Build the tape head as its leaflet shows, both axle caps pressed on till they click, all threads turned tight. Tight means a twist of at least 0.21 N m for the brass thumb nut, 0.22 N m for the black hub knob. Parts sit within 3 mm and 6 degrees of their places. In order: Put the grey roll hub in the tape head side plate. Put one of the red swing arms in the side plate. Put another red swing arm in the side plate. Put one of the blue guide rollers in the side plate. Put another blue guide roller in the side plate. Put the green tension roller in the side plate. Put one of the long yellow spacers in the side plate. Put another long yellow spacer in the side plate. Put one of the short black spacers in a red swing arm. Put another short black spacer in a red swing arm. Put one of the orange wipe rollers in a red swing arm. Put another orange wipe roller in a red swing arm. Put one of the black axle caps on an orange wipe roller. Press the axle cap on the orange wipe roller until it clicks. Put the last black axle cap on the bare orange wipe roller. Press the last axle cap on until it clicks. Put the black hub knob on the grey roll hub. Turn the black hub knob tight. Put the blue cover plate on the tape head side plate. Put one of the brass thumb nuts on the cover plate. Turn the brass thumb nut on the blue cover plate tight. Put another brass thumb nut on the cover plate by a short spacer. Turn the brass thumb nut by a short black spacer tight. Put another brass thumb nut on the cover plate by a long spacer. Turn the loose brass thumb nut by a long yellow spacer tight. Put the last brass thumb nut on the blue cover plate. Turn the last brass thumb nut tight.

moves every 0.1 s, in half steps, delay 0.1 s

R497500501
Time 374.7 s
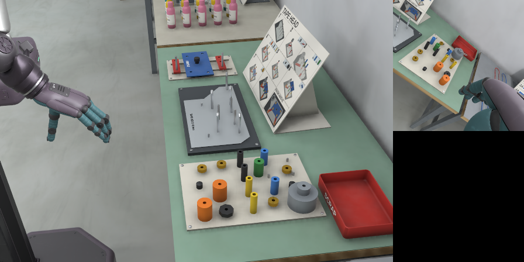C535 R431639449500600500599500510096t515488623i521606624m504606625r487607622l472604602e385525500

B504501500
B515502500
R502498501 B531505500
B545507500
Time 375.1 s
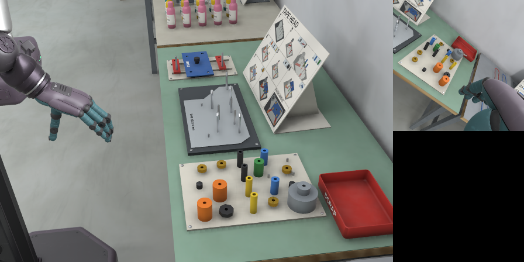C535 R433639449500600501599500510096t515488623i521606624m504606625r487607622l472604602e388525501

B555509500
B560509500
B560509500
B555508500
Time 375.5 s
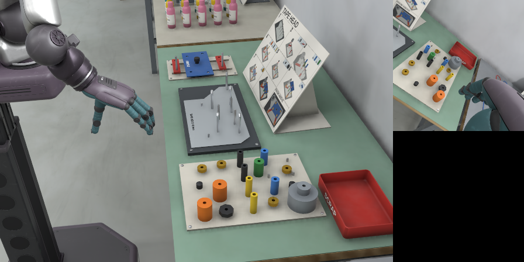C535 R457639455500600500599500510096t515488623i521606624m504606625r487607622l472604602e408525506

B545507500
B532505500
B516503500
hold
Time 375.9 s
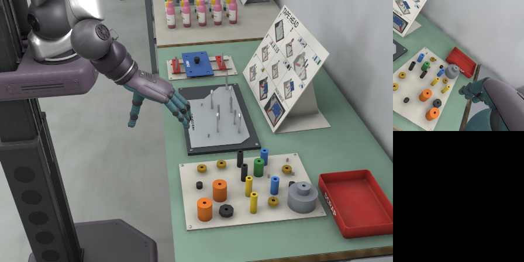C535 R474639460500600500599500510096t515488623i521606624m504606625r487607622l472604602e427525512

hold
hold
R504502502
hold
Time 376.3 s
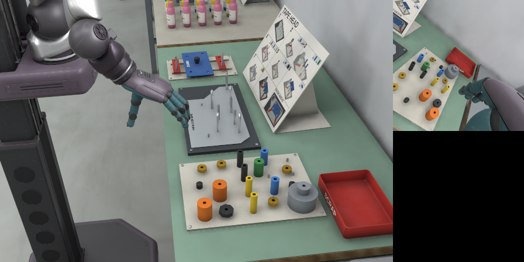C535 R473639460500600500600500510096t515488623i521606624m504606625r487607622l472604602e428525512

hold
hold
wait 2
R499500502e506494494
Re511488488
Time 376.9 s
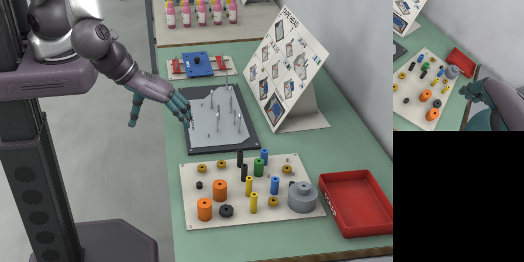C535 R473639460500600500599500510096t515488623i521606624m504606625r487607622l472604602e428525512

R499502502e516480479
Re520476475
R498502499e522474471
Re523472469
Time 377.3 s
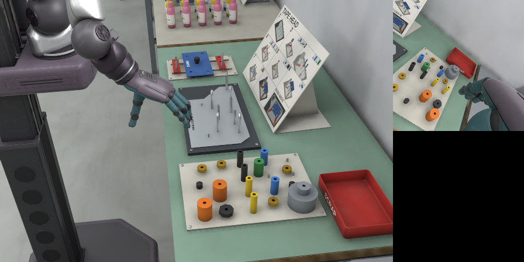C535 R474639460500600501600500510096t515488623i521606624m504606625r487607622l472604602e430522509

Re522472468
Re521474470
R497498501e520476472
Re517480477
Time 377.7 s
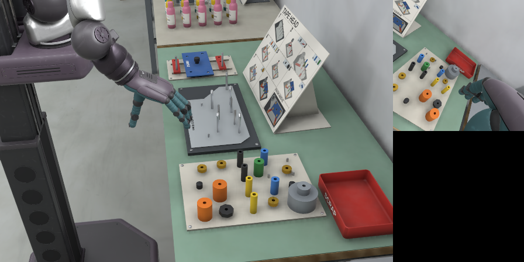C535 R474640460500600501599500510096t515488623i521606624m504606625r487607622l472604602e434518504

Re512484482
R499498502
hold
hold
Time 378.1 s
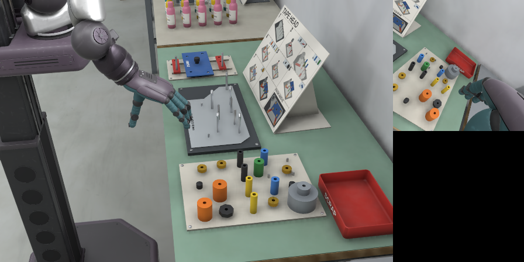C535 R473639460500600501599500510096t515488623i521606624m504606625r487607622l472604602e436515501

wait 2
Ri501500500r500494501l500499500
Ri502500500m501500500r500467498l502482507
Rm502500500r502438474l505451500
Ri502500500m502500500r502445453l507438474
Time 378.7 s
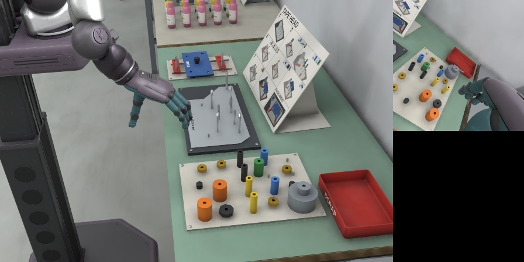C535 R474639460500600500599500510096t515488623i522605624m504606625r487596623l472600604e436515501

Rr503470452l505456455
Rl503484459
Rl500499480
Rl500501494
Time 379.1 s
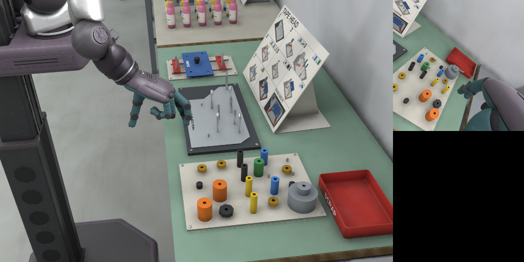C535 R474639460500600500600500510096t515488623i524605624m506606625r490540572l478538567e436515501

R506502501500502500500t500510501i500486501m500489500r500500496l500501498
R523512503500504500500t500512501i500485501m500488500
R546522504500510500500t500513501i500487500m500488500l501500499
R570534506500514500500t500512500i500491500m500488500
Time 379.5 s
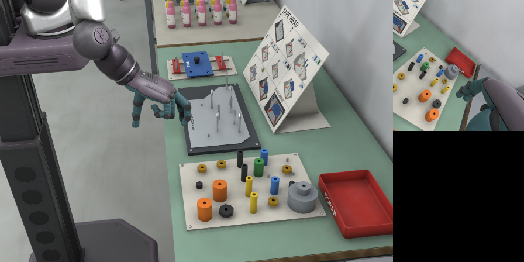C535 R475640460500600501600500509084t515496624i524593626m506598625r490540567l478539560e437515501

R589544507500518500500t500506500i500495500m500490500
R606552510498520499500t500505500i500496500m500495500
R614556512498520499500t500503500i500499500
R619558512498520499500t500510500i500496500m500497500r500501498l500500499
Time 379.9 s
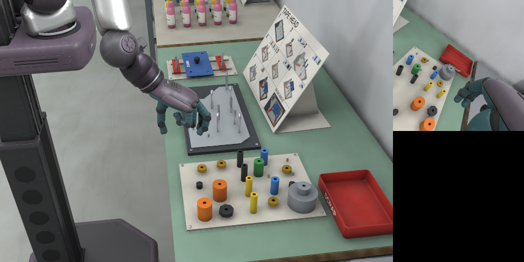C535 R488647461500600501600500500065t515506624i524585625m506586625r490540566l479539560e444520499

R619560512498520499500t500502500i500499500m500498500r500501500l500500499
R620560510498522499500t500508500i500496500m500494499r500500498l500500499
R620560510498522499500t500497500i500501500m501500500r500500501l500500501
R620560510499520497500m500501500
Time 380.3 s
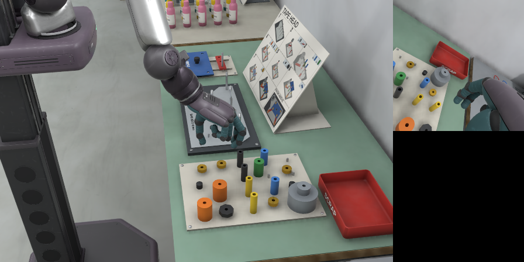C535 R509657462499600500599501488056t515512624i524583625m506583625r490540565l479539559e456530499

R618562509499520497500
R618562509499520497500i500501500
R618562509498522499500
R615562510498520499500
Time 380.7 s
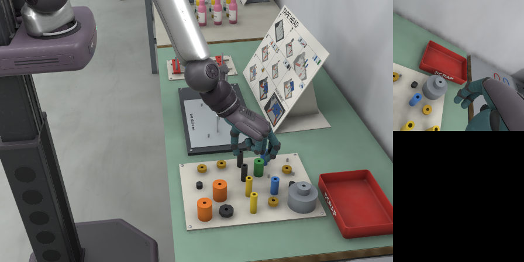C535 R529668463500600501597500476059t515510624i524584625m506584625r490540566l478539560e467542499

R610562507498520499500e551592507
R604562506499520497500e566602549
R597560505498520499500e577612594
R582554508498516499500e568610598
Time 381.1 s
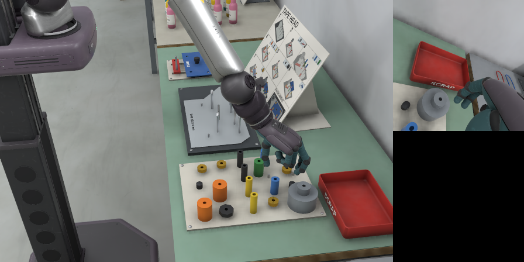C535 R547679465500600501594501465059t515509624i524584625m506584625r490540566l478539560e476557500

R564546507498512499500
R537534504
R517524502
R504512500
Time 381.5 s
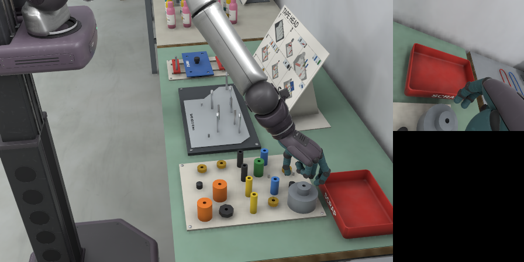C535 R560688466500600501591501458060t515509624i524584625m506584625r490540566l478539560e485574514

hold
hold
hold
hold
hold
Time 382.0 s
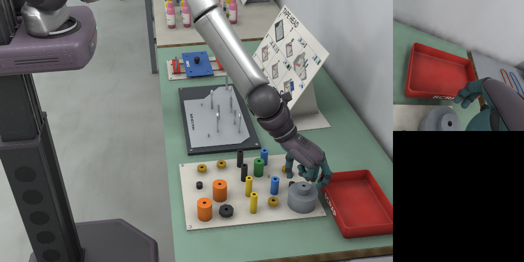C535 R560690466500600500590500457060t515509624i524584625m506584625r490540566l478539560e486576514

R495496502
R493496501
hold
R496498500
hold
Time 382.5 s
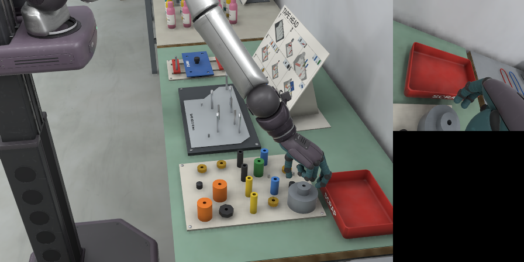C535 R560689465500600500590500457060t515509624i524584625m506584625r490540566l478539560e485575514

hold
R497514501t500509500i500492500m500492500
R497530501t500512500i500488500m500488500
R497538501t500512500i500488500m500488500
R499534502t500510500i500488500m500488500
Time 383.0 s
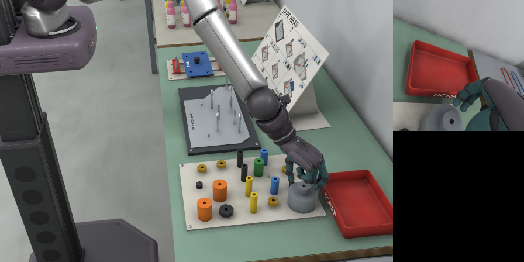C535 R560692465500600500590500457042t515518625i524575626m506575625r490540566l478539560e485577513

R499522502t500509500i500494500m500495500
R497512501t500503500i500495500m500495500
Rt500501499m500498499
R497502501t501509497i499494498m500495498r500500498l501500498
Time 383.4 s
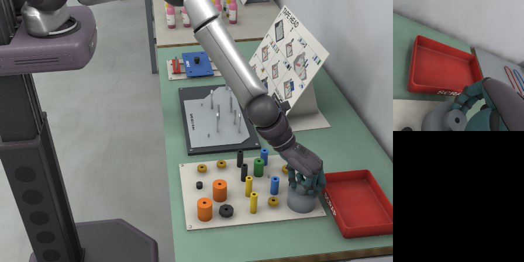C535 R560696465500600500590500457028t515524625i524567626m506568626r490540566l478539560e486581513

Rt502517495i498491497m500492497r500500497
R497498501t502519495i498490497m500492497l501500497
R497486501t502519495m500492497r500500497
R497472501i499490497r500500497l501501497
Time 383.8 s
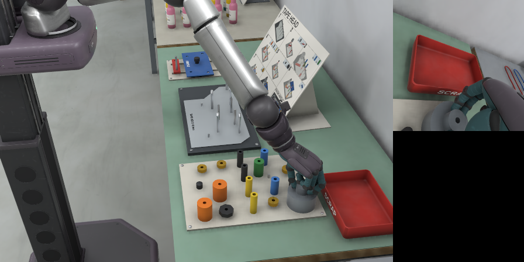C535 R560696466500600500590500457025t515526624i523566625m506566624r490540564l479539557e486581512

R496446503500496500500
R493428512500492500500r500500497l500500498
R485420544500484500500l500500498e482408495
R474426577500480500500e472394485
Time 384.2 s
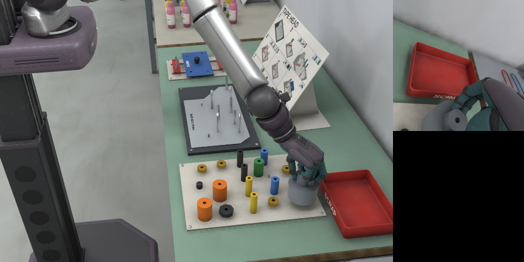C535 R560688466500600500592500460025t515526624i524566625m506566624r490540560l479540554e485575513

R467440603500478500500r500501497l500501498e465396477
R463452614500478500500
R461464622500476500500
R460470629500476500500r500501499l500501499
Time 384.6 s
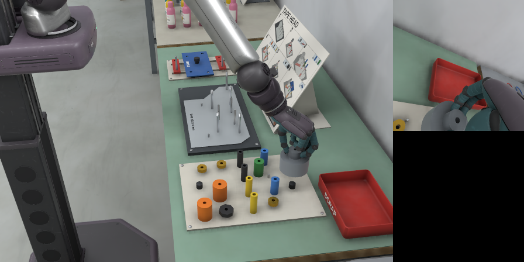C535 R555678483500600500596500471025t515526624i524566625m506566624r490541557l478541552e480558511

R460474633500476500500
R459476630500476500500
R458480629500476500500r500501499
R459484630500476500500
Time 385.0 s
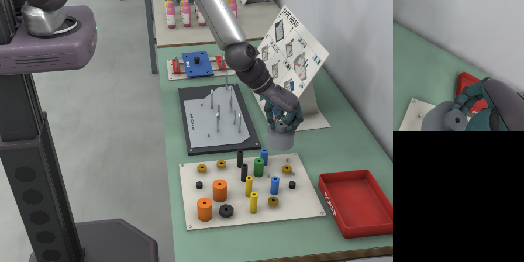C535 R549674505500600500599500485025t515526624i524566625m506566624r490542557l478541551e480550531

R461484631500476500500e478478595
R461486631500476500500e474480590
R459488630499476502500e471482587
R459490630501476503500e470482581
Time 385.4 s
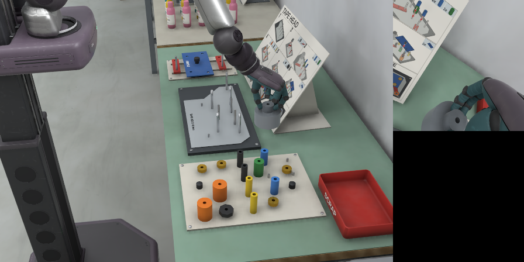C535 R543672527501600500600499499025t515526624i524566625m506566624r490542556l478542551e477546548

R462490629502476501500e468484576
R462492629502476501500
R461492631500476500500
R459494630500476500500
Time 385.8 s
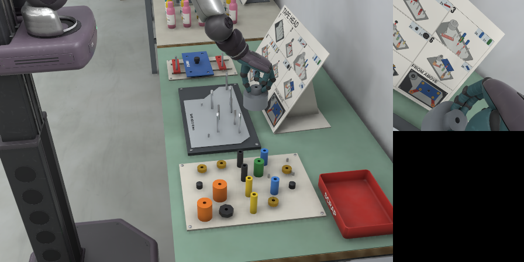C535 R537670549500600500599500513025t515526624i524566625m506566624r490542556l478542551e471543561

R461494631500476500500
R460496629500476500500
R460498629500476500500e460500562
R460500629502476501500e461502561
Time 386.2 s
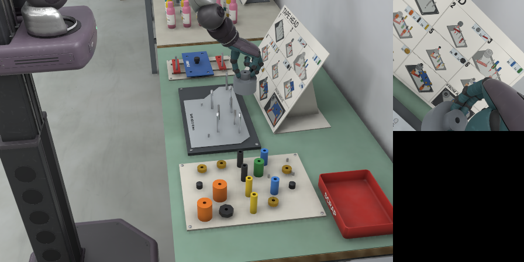C535 R531670572500600500596500527025t515526624i524566625m506566624r490542556l478542551e465541572

R461500631502476501500e461506556
R462502629502476501500e464506549
R463506623500476500500e470510543
R464508613500476500500e476512537
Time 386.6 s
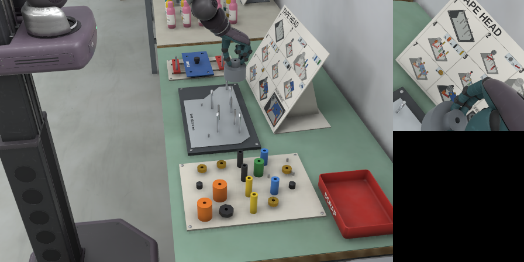C535 R525670594500600500591500540025t515526624i524566625m506566624r490542556l478542551e458542582

R469512595501480498500e483516532
R475514575501482498500e488518526
R483514548t503519495m500492498r499501499
R491512525
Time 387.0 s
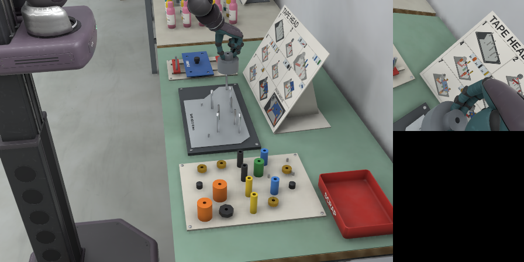C535 R520673610500600500586500551025t515526624i524566625m506566624r490542556l478542551e454544588

R496508507
hold
Rt503518495m499493497
hold
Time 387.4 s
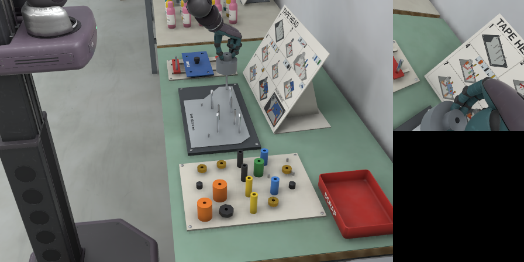C535 R520674612500600500585500552025t515526624i524566625m506566625r490543556l478542551e454546590

Rt502517496
hold
hold
hold
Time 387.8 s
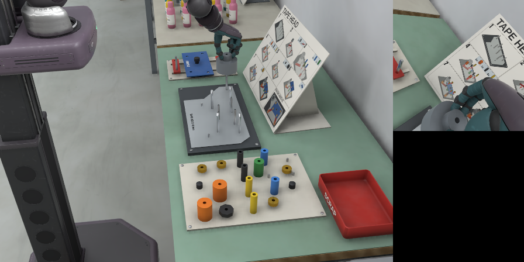C535 R520674612500600500585500552025t516526624i524566625m505565625r490543556l478542551e454546590

R497498496m500495498
R498498495t501516496i499491498
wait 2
Rt501515496
Rt501514496m501495499
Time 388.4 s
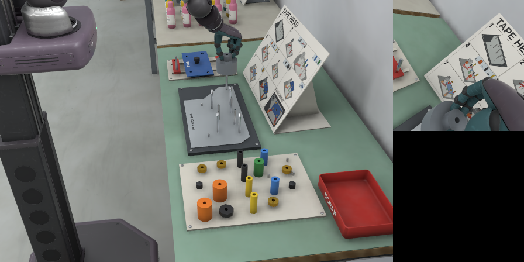C535 R520674612500600500585500552025t515526624i524566625m505566625r490543556l478542551e454546590

Ri498491498
Ri498492498
R497500496t501513497
hold
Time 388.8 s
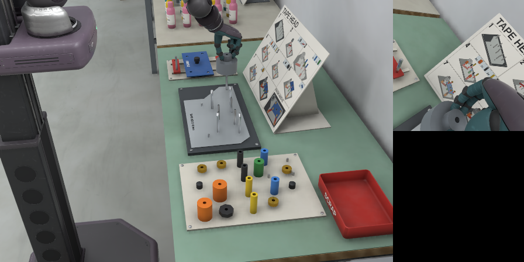C535 R520674612500600500585500552025t515526624i524567626m506566625r490543556l478542551e454546590

R497504496
R497504496t501512497
R497506496
R499508497m500495498
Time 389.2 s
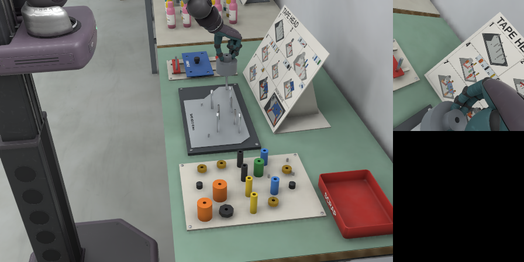C535 R519675612500600500585500552026t515526624i524566626m506566625r490543556l478542551e454547591

R498510499
R498514499
R498516499499500502500
R499520497
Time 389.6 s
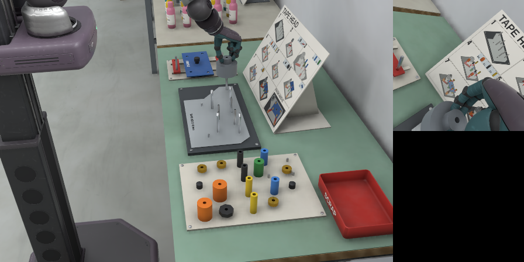C535 R520677612500600500585500552026t515526624i524566626m506566625r490543556l478542551e455549592

R499524497
R497530496
R498538499t502515496i499491497m500495498
R498540499
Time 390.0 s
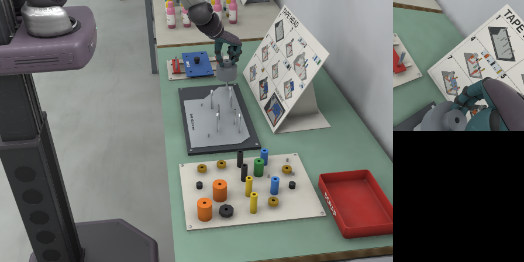C535 R520681612499600499585501552025t515525624i524566626m506566625r490543556l478542551e456552592

R497540496m499494498
R497538496t502516496
R497536496t502517496i498490498
R498530499t502517495i498490497
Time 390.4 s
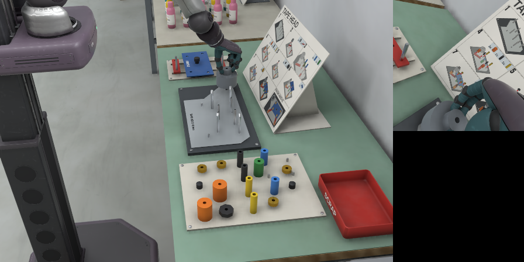C535 R520689611499600499585501552025t515526624i524566625m506566625r490543556l478542551e457559595

R499524497
R498516499t502516496
hold
R496502498
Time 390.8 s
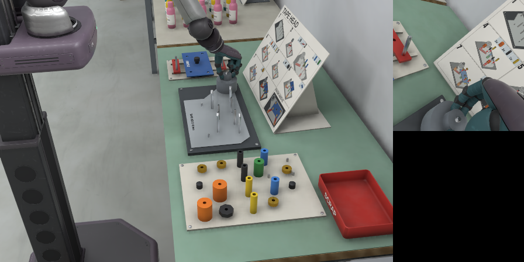C535 R520693611499600499585501552025t515526624i524566625m505566625r490543556l478542551e458563596

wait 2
R499498497t501509498i499494499m500497499
R499496497t500502500i500499500m500499500
Rt500498500i500502500m500502500
R499494497t500496500i500504500m500504500e496498503
R498478499500504500500t500493500i500508500m500509500r500499501l500499501e489484503
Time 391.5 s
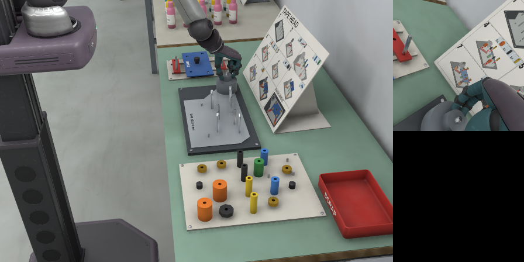C535 R520694612499600499585501552028t515524624i524567626m505566625r490543556l478542551e457564597

R497460505500508500500t500487500i500513500m500514500r500499502l500499504
R495452534501516498500t500491500m501511500r500498506l500499503
R493456567501520498500r500499504l501498504
R491474602501522498500r501497504l501498503
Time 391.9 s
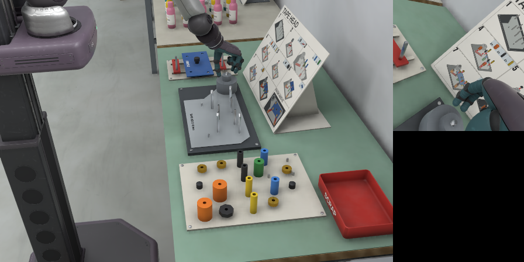C535 R520689613499600500588501548051t515513624i524580626m506579625r490542558l478540554e455560597

R491492622500524500500r501498503l501499503
R489508630500524500500r500499503
R489516635500524500500l501500502
R490524633500524500500r500500502
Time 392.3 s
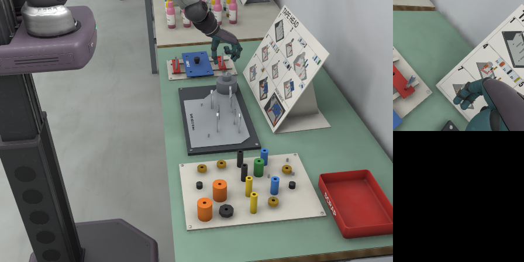C535 R519687632500600500593500536054t515512624i524581625m506581625r491539563l478539558e446562605

R488528632501524498500r500501502l500500502
R489534626501524498500e469604533
R489538617501524498500
R492540595501520498500
